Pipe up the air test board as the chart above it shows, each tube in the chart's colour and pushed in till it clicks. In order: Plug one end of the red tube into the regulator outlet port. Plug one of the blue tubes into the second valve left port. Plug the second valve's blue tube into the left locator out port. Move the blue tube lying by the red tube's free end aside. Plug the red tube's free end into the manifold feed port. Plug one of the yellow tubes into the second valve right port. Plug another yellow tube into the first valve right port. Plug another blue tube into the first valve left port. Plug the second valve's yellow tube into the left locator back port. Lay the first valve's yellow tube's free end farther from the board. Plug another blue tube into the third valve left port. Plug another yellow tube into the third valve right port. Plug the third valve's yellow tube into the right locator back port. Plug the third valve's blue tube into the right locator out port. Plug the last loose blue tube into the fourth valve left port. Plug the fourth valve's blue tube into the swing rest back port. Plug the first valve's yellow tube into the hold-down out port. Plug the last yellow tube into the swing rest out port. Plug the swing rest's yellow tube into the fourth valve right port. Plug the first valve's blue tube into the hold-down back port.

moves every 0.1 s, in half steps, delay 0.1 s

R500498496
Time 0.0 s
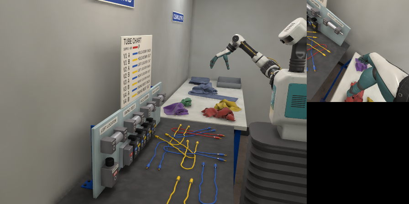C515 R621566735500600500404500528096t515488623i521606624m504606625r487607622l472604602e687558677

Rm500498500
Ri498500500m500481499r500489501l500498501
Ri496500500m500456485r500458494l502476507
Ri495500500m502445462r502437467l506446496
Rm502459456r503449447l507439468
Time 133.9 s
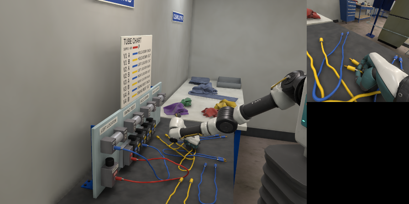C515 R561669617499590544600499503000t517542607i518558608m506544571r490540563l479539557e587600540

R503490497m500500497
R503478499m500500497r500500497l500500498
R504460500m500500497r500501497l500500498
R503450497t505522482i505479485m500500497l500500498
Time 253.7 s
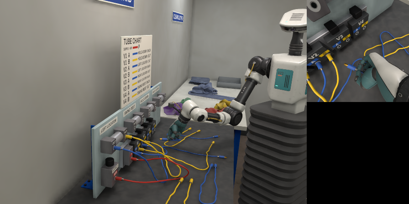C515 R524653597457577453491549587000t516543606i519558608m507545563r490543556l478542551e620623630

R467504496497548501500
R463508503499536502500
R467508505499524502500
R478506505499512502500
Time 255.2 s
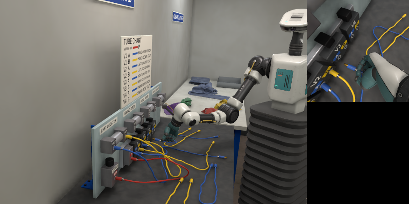C515 R515656598446576463511550586000t516543606i519558608m507545563r490543556l478542551e612618624

R492496512498508490500
R488494517498510490500
R492496514498508490500
R493494510
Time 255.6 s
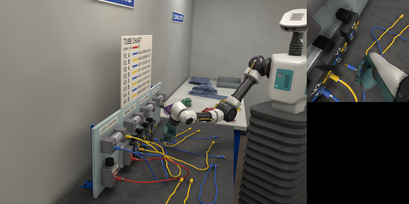C515 R513656601449579465518550585000t516543606i519558608m507545563r490543556l478542551e608615624

R499496506500504496500
R501496503
hold
hold
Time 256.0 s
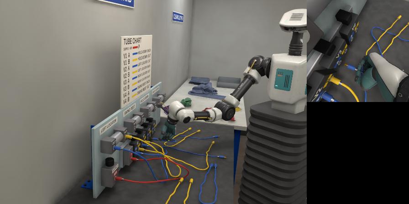C515 R513656602450580466521550584000t516543606i519558608m507545563r490543556l478542551e607613624

hold
R493496501
R486496502
R485496504
R490496502
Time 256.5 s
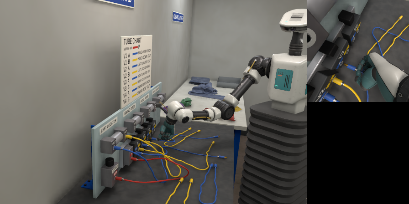C515 R510656602450580466521549584000t516543606i519558608m507545563r490543556l478542551e605612623

R493496501
R495496502
R494496504
R494494504
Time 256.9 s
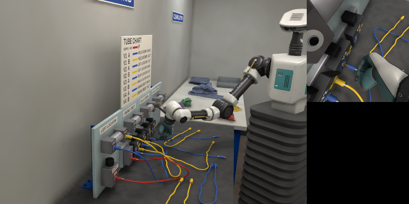C515 R508656603450580466521550584000t516543606i519558608m507545563r490543556l478542551e603610623

R495496502
hold
R497494503
hold
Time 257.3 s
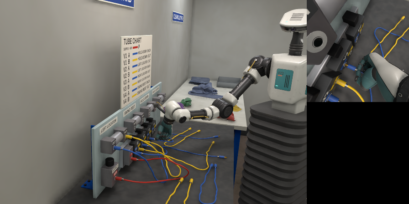C515 R508656603450580466521550584000t516543606i519558608m507545563r490543556l478542551e603610623

hold
hold
R493494506
R486492507
R478490510
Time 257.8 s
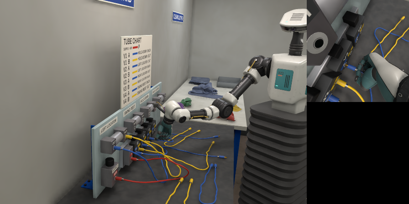C515 R507656603450580466521549584000t516543606i519558608m507545563r490543556l478542551e602609623

R474490508
R472490509499500502500
R474494508
R479496508
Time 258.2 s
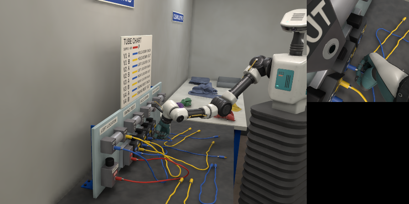C515 R505656603451580465521550584000t516543606i518558608m507545563r490543556l478542551e599606622

R477498507
R476498509
R478498510
R485496509
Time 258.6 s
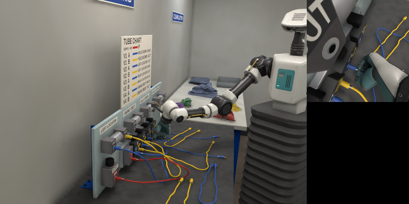C515 R505656603451580465521550584000t516543605i518558607m507545563r490543556l478542551e599606622

R497494507
R505494504
R510494502
R510494502
